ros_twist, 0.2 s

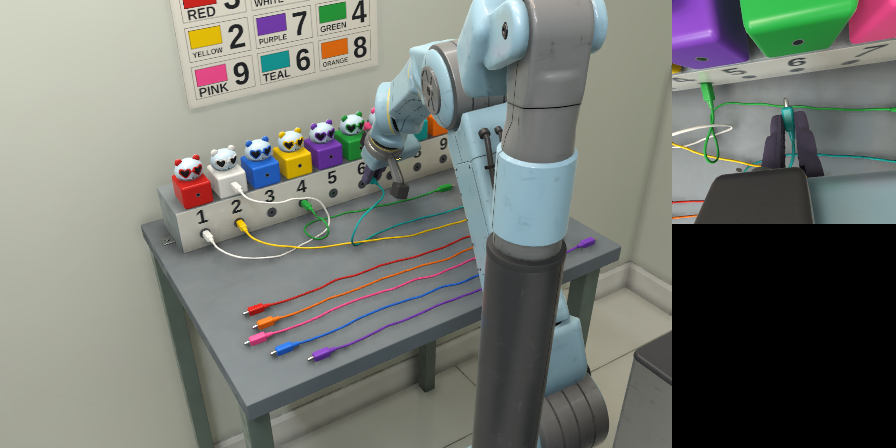R 630 -99 79, 50 3 -87, 7 -100 0, 11. Base. Camera -337 468 666, 76 -39 -52, -48 -88 -5

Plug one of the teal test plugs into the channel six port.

twist: {linear: {x: 0.059, y: -0.068, z: -0.039}, angular: {x: 0.02, y: 0.00, z: -0.27}}
gripper: {position: 0.000}
cmd_vel: {linear: {x: 0.000, y: 0.000}, angular: {z: 0.00}}
